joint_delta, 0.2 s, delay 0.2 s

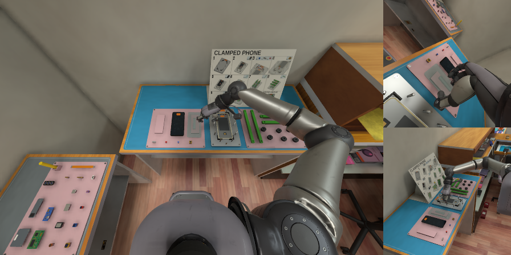R joints 82 52 90 98 -64 -63 -55, 460 -76 88, -4 0 -100, -6 100 0, 25, tips 13 13 91, 13 65 92, 5 37 63, -8 34 56. Torso joints 831. Base. Head 0 59. Camera 119 -2 603, 51 0 -86, 0 -100 0

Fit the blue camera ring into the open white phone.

R515413464630353616757491t501504499i501491499m500500499r500500499 B500500500
